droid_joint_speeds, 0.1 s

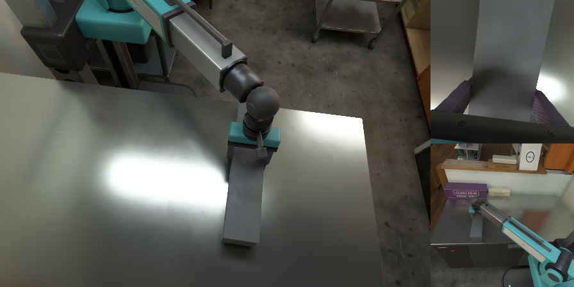R joints 45 92 192 -5 -87 45, 556 -534 34, 0 -12 -99, -100 0 0, 89. Torso joints 618. Camera 488 -857 778, -4 45 -89, 99 14 2

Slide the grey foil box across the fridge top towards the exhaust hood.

[0.00, 0.00, 0.000, 0.00, 0.00, 0.00, 0.00, 0.000]
